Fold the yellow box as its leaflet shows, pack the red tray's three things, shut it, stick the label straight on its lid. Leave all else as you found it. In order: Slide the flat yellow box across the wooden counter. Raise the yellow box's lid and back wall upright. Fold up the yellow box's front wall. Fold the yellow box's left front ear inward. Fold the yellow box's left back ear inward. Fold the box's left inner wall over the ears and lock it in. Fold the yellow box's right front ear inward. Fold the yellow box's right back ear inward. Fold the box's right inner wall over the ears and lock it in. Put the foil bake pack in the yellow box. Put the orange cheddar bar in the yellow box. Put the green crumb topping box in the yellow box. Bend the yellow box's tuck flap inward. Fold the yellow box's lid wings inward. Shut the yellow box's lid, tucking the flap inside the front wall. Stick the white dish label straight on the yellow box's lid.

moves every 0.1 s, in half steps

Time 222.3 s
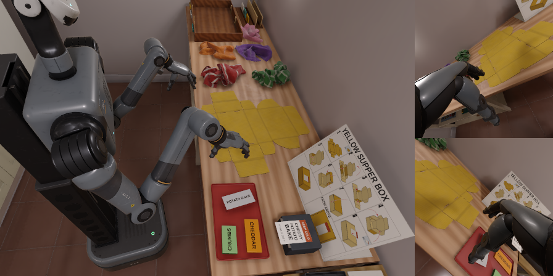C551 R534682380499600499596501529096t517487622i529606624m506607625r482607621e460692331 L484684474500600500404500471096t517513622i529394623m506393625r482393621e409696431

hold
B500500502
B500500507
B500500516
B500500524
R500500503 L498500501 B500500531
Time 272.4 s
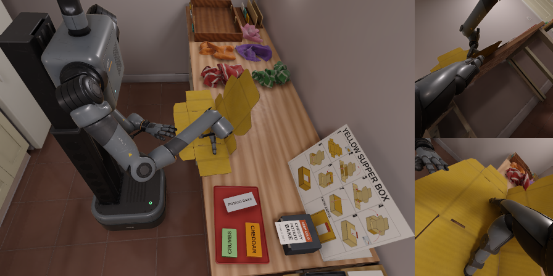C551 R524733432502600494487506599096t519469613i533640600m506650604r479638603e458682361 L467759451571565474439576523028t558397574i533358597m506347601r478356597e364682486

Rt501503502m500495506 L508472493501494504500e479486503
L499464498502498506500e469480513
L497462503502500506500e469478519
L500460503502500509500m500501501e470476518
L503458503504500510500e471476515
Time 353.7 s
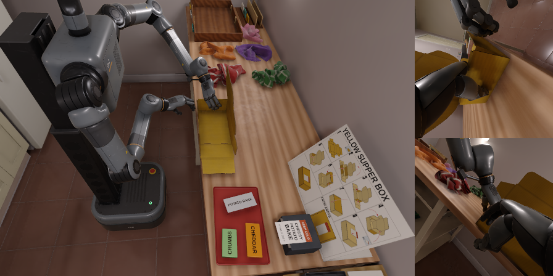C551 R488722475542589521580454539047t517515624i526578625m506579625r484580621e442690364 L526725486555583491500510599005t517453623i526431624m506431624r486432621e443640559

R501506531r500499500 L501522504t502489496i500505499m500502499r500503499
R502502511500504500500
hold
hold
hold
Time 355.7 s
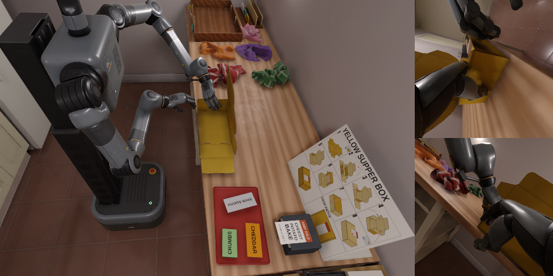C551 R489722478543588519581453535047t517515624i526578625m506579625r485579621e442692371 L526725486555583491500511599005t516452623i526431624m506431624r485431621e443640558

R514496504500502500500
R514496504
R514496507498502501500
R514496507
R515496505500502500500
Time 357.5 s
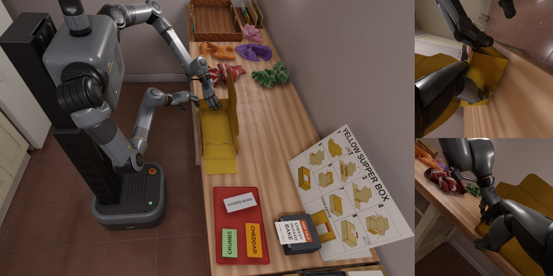C551 R493720479544588518582453533047t517515624i526578625m506579625r484581621e443692373 L527724487557582492500510599021t516461623i526423624m506424624r485424622e442640559

Lt501518500i500495500m500498500r500500499
Lt500509500i500502500m500502500r500503500
Rr500500499 Li500505500m500504500r500504500
L500500497t500496500m500504500r500504500
Li500505500m500505500r500505500
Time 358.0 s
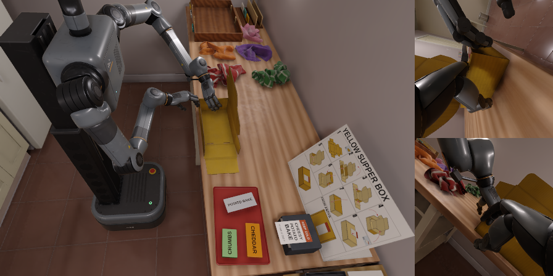C551 R493720479543588518582453533047t517515624i526578625m506579625r484581621e443692373 L527724487557582492500510599039t517477623i526421624m506424624r485427621e441640559

Rr500499500 Li500505500m500505500r500505500
Lt500498500m500505500r500505500
Lt500498500i500504500m500505500r500505500
Rr500499500 Li500504500m500505500r500505500
Lt500498500i500504500m500505500r500505500
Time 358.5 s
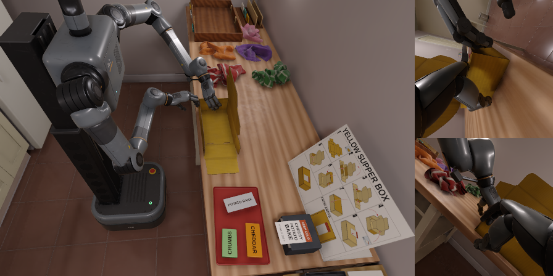C551 R493720479543588518582453533047t517515624i526578625m506579625r484580621e443692373 L526724487557581492500510599028t517473623i526427624m506432625r486434621e441640559

Lt500497500i500504500m500505500r500505500
Li500504500m500505500r500505500
Lt500497500i500504500m500505500r500505500
Lt500497500i500504500m500505500r500499500
Lt500497500i500504500m500505500r500498500
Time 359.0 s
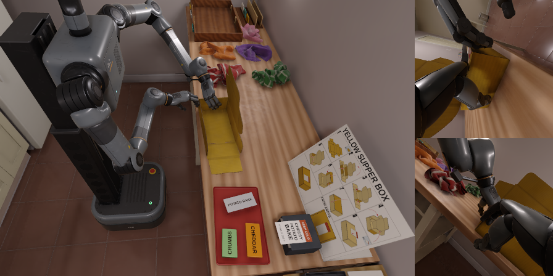C551 R493720479543588518582453533047t517515624i526578625m506579625r484580621e443692373 L526724487558581491500510599017t517470623i525433624m506439625r486440621e441640559

Lt500497500i500504500m500505500
Lt500497500i500504500m500499500
Lt500497500i500504500m500498500
Lt500496500i500504500
Lt500496500i500504500
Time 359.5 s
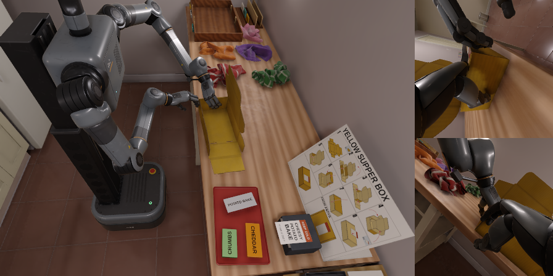C551 R493720479543588518582453533047t517515624i526578625m506579625r484580621e443692373 L527724487558581492500510599010t517466623i525439625m506440625r486438621e441640559

Lt500501500i500505500
Lt500498499i500501499m500501499r500501500
Lt501494498i500503499m500503499
Lt501491498r500502499
Li500503499
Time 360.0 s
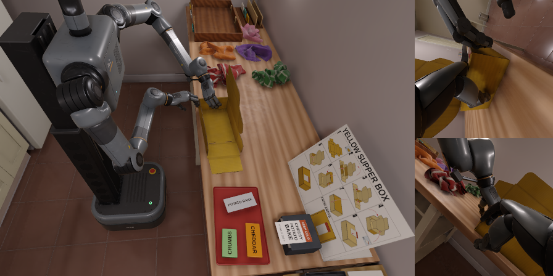C551 R493720479543588518582453533047t517515624i526578625m506579625r484580621e443692373 L527724487558581492500510600007t517464623i525441625m506441624r486439621e441640559

L500500500
Li500504498m500503499
Li500504499
Lr500499500
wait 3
R493482480 Lt501492497i500505498m500503499
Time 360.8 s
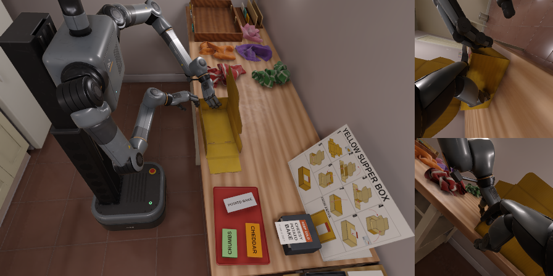C551 R493720479543588518582453533047t517515624i526578625m506579625r484580621e443692373 L527724487558581492500510600006t517464623i525441624m506442624r486439620e441640559

R489460460 Lt502486495i499508497m500505498
R502442451e505488454 L499498498t502484494i499509497r500501500
R522428452502498499500e517482456 L499500498m500506498
R536418453e523478459 L500504500i499509497
R542414453499498498500e525478462 L501510502r500501500
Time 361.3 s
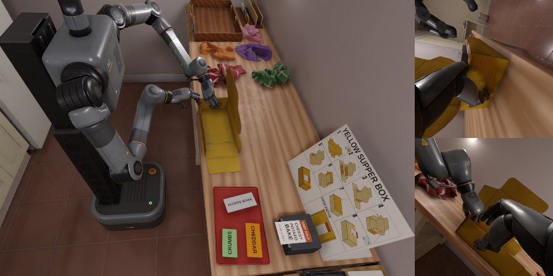C551 R496704467543588519581453534047t517515624i526578625m506579625r484580621e445688362 L526724487558581492500510599005t517463623i525441624m506442624r486440620e441641559

R546416458499498498500e528476468 L500514500
R549422465502498499500e531476478 L498518501
R563430485
R575444504500500497500
R582456521
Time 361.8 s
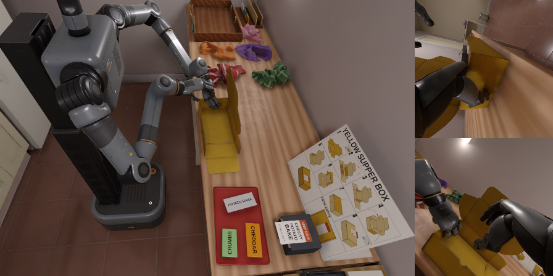C551 R511684460544587520580451535047t517515624i526578625m506579625r484580621e454682359 L526725486558581491500510599004t516463623i525442624m506442624r486440620e441641559

R582466530500502497500e553482539
R569478525e543482531
R553486515e528486520
R540492510e519490513
R535496507
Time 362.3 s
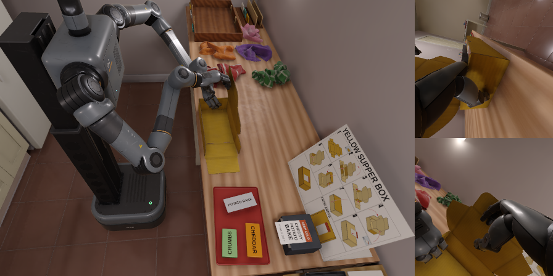C551 R528678466545587520580450535047t517515624i526578625m506579625r484580621e465678366 L526725486558581491500510599004t516463623i525442624m506442624r486440620e441641559

R534498505
R534498505 Lt504485495m500506497r500501500
R534498505
R534498505r500500501
R532498507
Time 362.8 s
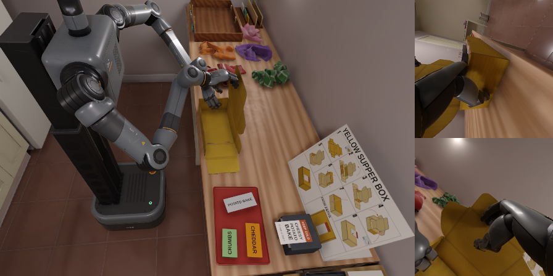C551 R536677467546587520580450534047t517515624i526578625m506579625r485579621e468676368 L527725486558581491501511599004t516463623i525442624m506442624r486441620e441641559

R532496507
R534496505
R532498504
R521498503
hold
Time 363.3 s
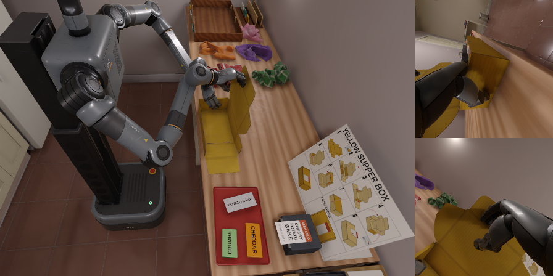C551 R544675468546587520580450534047t517515624i526578625m506579625r485578621e471674370 L527725486558581491501511599004t516463623i525442624m506442624r486441620e441641559

R504502502
hold
Rr500502499
R500504500
R489504499e498500491
R476504497 Lt505485494r500501500
R469504495
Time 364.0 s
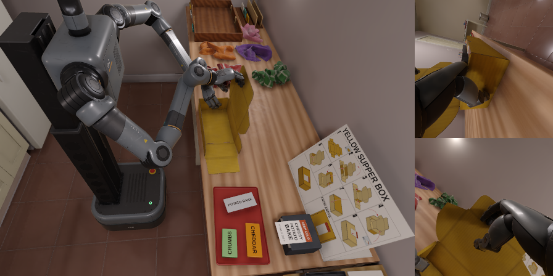C551 R541676467546587520579450534047t517515624i526578625m506579625r484580620e470675369 L527725486558581491501511599004t516463623i525442624m506442624r486441620e441641559

R468504496
R468504496r500499501
R469504495
R469502495
R472504495
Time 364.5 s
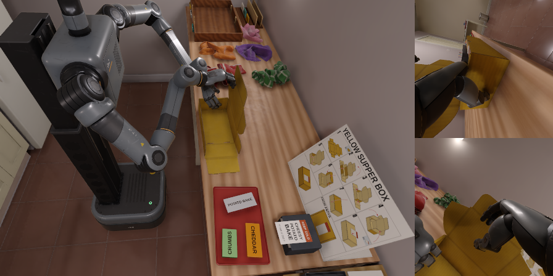C551 R531676466546587520580450534047t517515624i526578625m506579625r485580621e466678367 L527725486558581491501510599004t517463622i525442624m506442624r486441620e441641559

R483502499
hold
hold
hold
R483518465497490508500e486494451 L500510503
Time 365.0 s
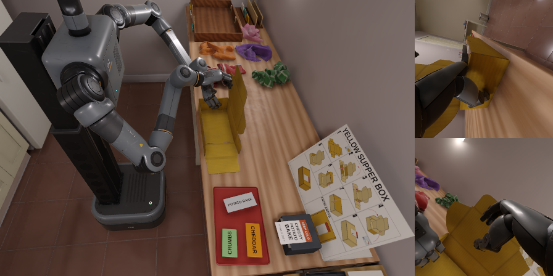C551 R528677465545587520579451535047t517515624i526578625m506579625r485579621e465678367 L527725486558581491501511599004t517463622i525442624m506442624r486441620e441641559

R464536428493480517500e466486405 L500504503
R455540412493476519500e452476390 L498502501
R452538412494476518500e448464391 L497502500
R452540417493478517500 L486504496500502500500
R452544420492478512500 L474504491
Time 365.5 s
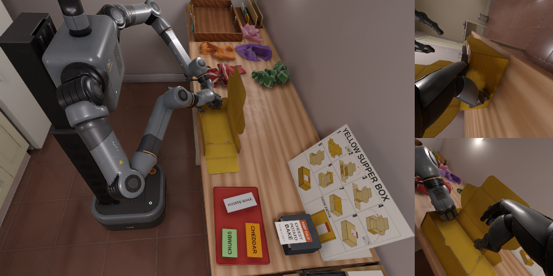C551 R515688442526594522576466555047t517515624i526578625m506579625r485579621e452671339 L525724486557581491501510599005t517463623i525442624m506442624r486442620e441641559

R453546422494480508500 L467504489500502500500
R453550422497482505500 L467504489500504500500
R452554420497482503500 L468506488
R452556423497482500500 L471506488500502500500
R453556424499482498500 L482506494500502500500
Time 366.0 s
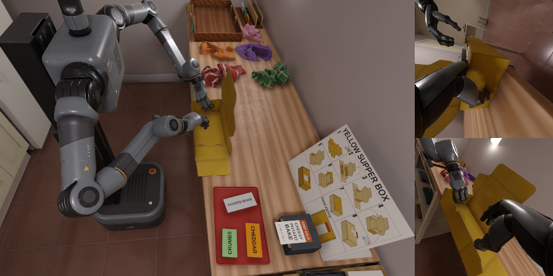C551 R502700423520595523567470567047t517515624i526578625m506579625r485579621e431654319 L517724483557581490503510599004t517463623i525442624m506442624r486442620e436641561

R452556423499482498500 L493506501
R453556424497484500500
R453556424498484501500
R452556423500482500500
R452556423499482498500
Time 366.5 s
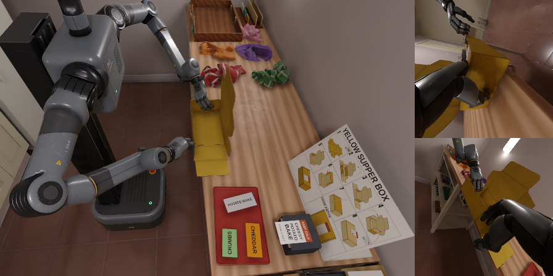C551 R486717400516595526553469579047t517515624i526578625m506579625r485579621e416636312 L516724483557581489504510599004t517463623i525442624m506442624r486442620e436641561

R452556423497484500500
R455552430498484501500
R473532457498490501500 Lt503485495m500507497r500501500
hold
hold
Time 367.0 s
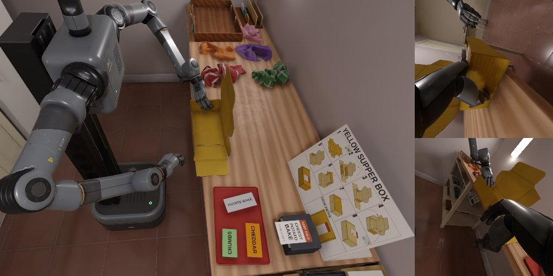C551 R478725388514595526546470584047t517515624i526578625m506579625r485579621e411630312 L516724483557581489504510599005t517463623i525442624m506442624r486442621e436641561

R501500502
Ri500501500
Rt516505501i501510500m500504501r500501500
Rt542528493i503526497m500520502r499512500
Rt553550478i505548484m500543497r497535496
Rt538567461i506552474m500561482r495553485
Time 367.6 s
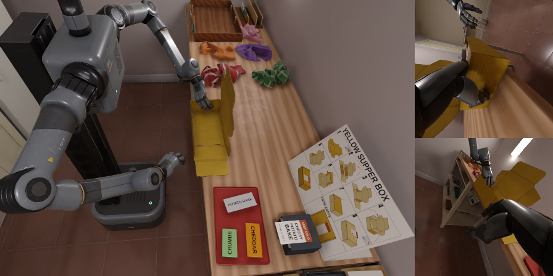C551 R478725388514596526546471584048t556537619i529604622m506599627r483593622e412630312 L516724483557581489504510599005t517463623i525442624m506442624r486442621e436641561

Rt506564456i504535479m500548481r495547480
Rt487543470i502514489m500527484r497526484
Ri501505494m500510491r499510491
Rt490505499i500499501m500497502r500505496
Rt494494509i499489509m500452519r502477514
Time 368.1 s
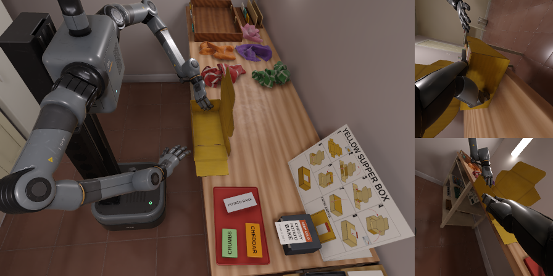C551 R478725388514596526546471584027t561601576i533640600m506648607r479640601e412630312 L516724483557581489504510599005t517463623i525442624m506442624r486442621e436641561

Rt490486515i498481515m500404500r507423513
Rt481481516i498478515m500403460r509399475 Lr500502499
Rt480484511m500439443r506426446
Rt486489506i499492505r501471445
Rt493494502i499494503m500498486
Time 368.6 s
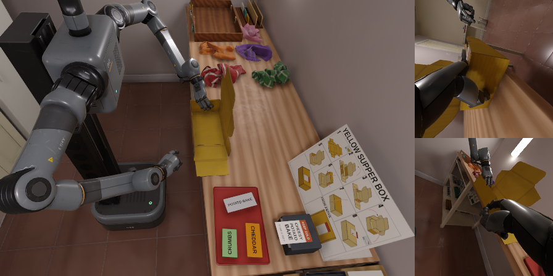C551 R478725388514596526546471584000t539580594i530615618m506539572r487538569e412630312 L516724483557581489504510599005t517463623i525442624m506443624r486442620e436641561

Rt497497501i499495503m500500493r500500491
Rm500501495 Lt503489497i500506498m500505498r500501500
Rt499499500i500498501 Lt501496499i500502499m500502499r500501500
Lt500501500i500499500m500499500r500499500
Lt500501500i500499500r500498500
Lt500502500i500498500m500498500r500497500
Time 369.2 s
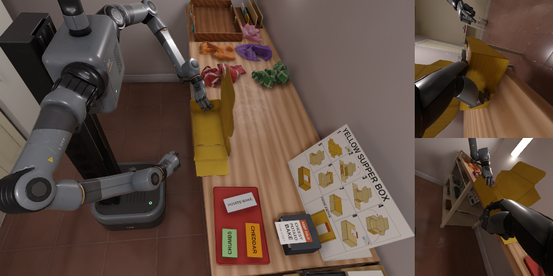C551 R478725388514596526546471584000t536577595i530610620m506540565r487538560e412630312 L516724483557581489504510599008t517465623i525440624m506441624r486441620e436641561

Lt500502500i500498500m500497500r500497500
Lt500506500i501494500m500493500r499494500
Lt500512500i501489500m500489500r499491500
Lt500514500i501487500m500487500r499487500
hold
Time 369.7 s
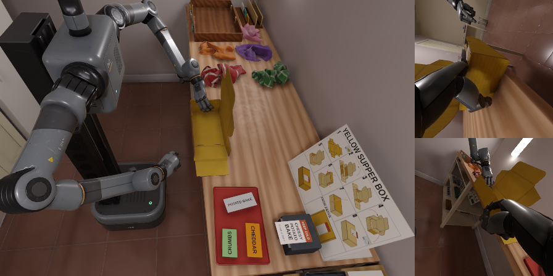C551 R478725388514596526546471584000t536577595i530610620m506540565r487538560e412630312 L516725483557582489504510599033t516477623i526428624m506428624r485429620e436640561

hold
hold
hold
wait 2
L508462503498494513500
L515424505497488527500
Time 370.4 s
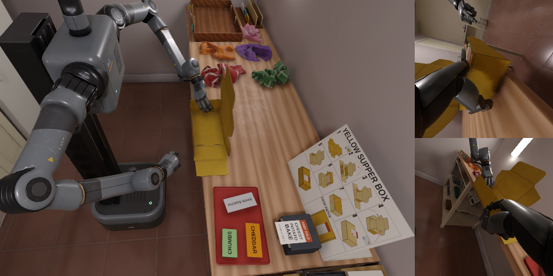C551 R478725388514596526546471584000t536577595i530610620m506540565r487538560e412630312 L516722483554584490502511599039t516481623i526425624m506425624r485425620e438636561

L517414504499486533500e552380492
L511426504502486536500e547388481
L504450505507490536500e547404472
L499476508513492534500e551418461
L497492508518492532500e553432454
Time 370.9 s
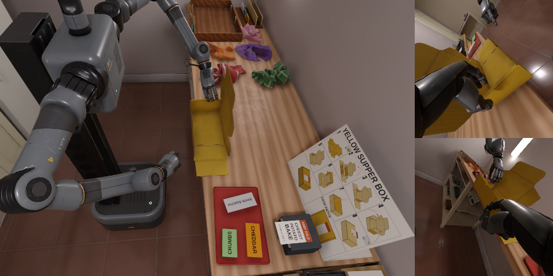C551 R479725388514596526546471584000t536577595i530610620m506540565r487538560e412630312 L517707484526597499488504599039t516481623i526425624m506425624r485425620e451609555

L495498507519494534500e552444450
L493502504519494534500e549458450
L493504504519494531500e540478460
L497502503513496518500
hold
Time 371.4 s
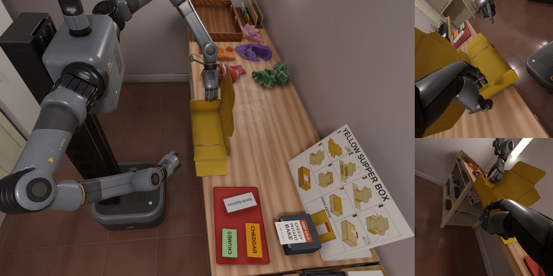C551 R479725388514596526546471584000t536577595i530610620m506540565r487538560e412630312 L515707487499599516485484598039t516481623i526425624m506425624r485425620e462599545

hold
hold
Lt500509501i501492501m500492501r499492501
Lt502515502i501487501m500488502r499488501
Lt503519501i501487500m500487502r499488501
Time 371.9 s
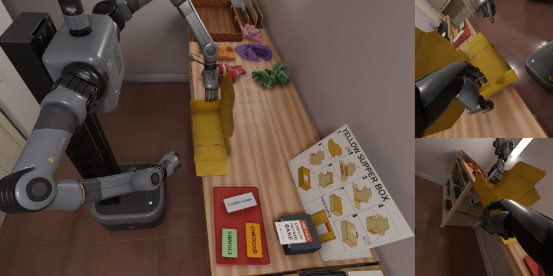C551 R479725388514596526546471584000t536577595i530610620m506540565r487538560e412630312 L515707487499599516485484598053t517488624i527418625m506419625r484419621e462599544

Lt503523498i501487499m500487501r499488500
L498500501t503523495i501487498m500487500r499487499
Lt501520495i501487498m500487500r499487499
Lt500517494i501488497m500487499r499487498
Lt499515493i501488496m500487498r499488497
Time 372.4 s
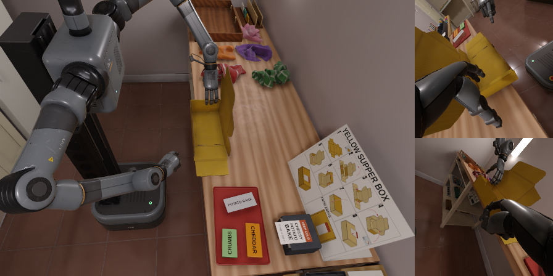C551 R479725388514596526546471584000t536577595i530610620m506540565r487538560e412630312 L515707487499599516485484598096t520519620i529398623m506399626r483399621e462599544

Lt499512494i501488496m500487498r499488496
Li501488495m500487496r499488496
Li501488495m500487496r499488495
Li501488494m500487495r499488495
L500504500i501489494m500488495r499488494
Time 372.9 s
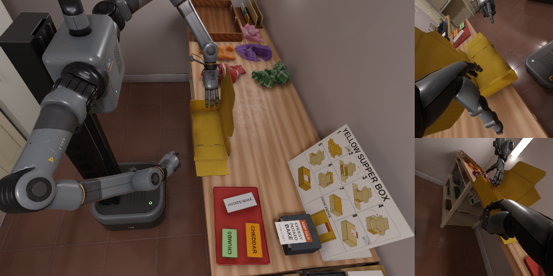C551 R479725388514596526546471584000t536577595i530610620m506540565r487538560e412630312 L515707487499599516485484598096t520525617i531379615m506378621r481381614e462599544

L500530500i501489493m500488494r499490494e507526502
L501558502i501490493m500488493r499492495e514548501
L501570504i501493494m500490494r499494497e516554500
L500568503m500492495
L500560500i501496496m500495497r500497498
